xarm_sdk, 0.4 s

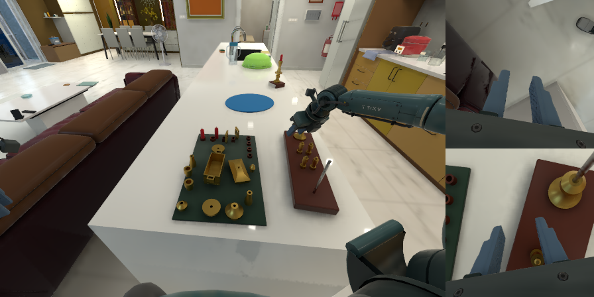R 547 -516 110, 50 -6 -86, -10 -100 1, 40. L 530 362 121, 0 1 -100, -97 -25 0, 27. Base. Head -22 38. Camera 109 -32 486, 73 -29 -62, -37 -93 0
right.set_servo_cartesian([546.8, -515.9, 109.8, 179.3, -30.2, -5.2])
right.set_gripper_position(309)
left.set_servo_cartesian([529.8, 361.5, 121.2, 179.9, 0.5, -75.4])
left.set_gripper_position(206)
base.move(0.0, 0.0, 0.0)
head.move(-21.9, 38.1)

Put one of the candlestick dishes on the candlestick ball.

right.set_servo_cartesian([514.6, -419.6, 98.6, 179.8, -30.0, 12.7])
right.set_gripper_position(518)
left.set_servo_cartesian([529.8, 361.4, 121.3, 180.1, 0.5, -75.5])
